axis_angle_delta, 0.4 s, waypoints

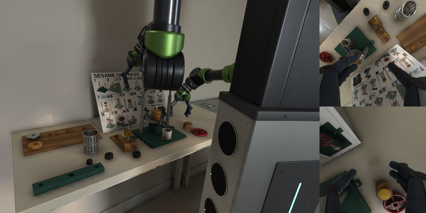R 558 8 877, 14 2 -99, 10 -100 0, 76, tips 0 -47 146, 12 46 147, -12 46 147. L 412 264 1061, -1 -1 -100, 29 96 -1, 69, tips 0 44 145, 12 -42 146, -12 -43 146. Base. Camera -403 313 1242, 93 -18 -31, -17 -98 8

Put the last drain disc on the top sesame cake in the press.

right position: 0.0 0.0 0.0; gripper: 7.6; thumb: 0.0 0.0 0.0; index: 0.0 0.1 0.0; middle: 0.0 0.1 0.0
left position: -1.9 14.6 -5.5; rotation: -0.38 0.93 0.00 0.7; gripper: 6.9; thumb: 0.0 0.0 0.0; index: 0.0 0.0 0.0
base: 0.0 0.0 0.0
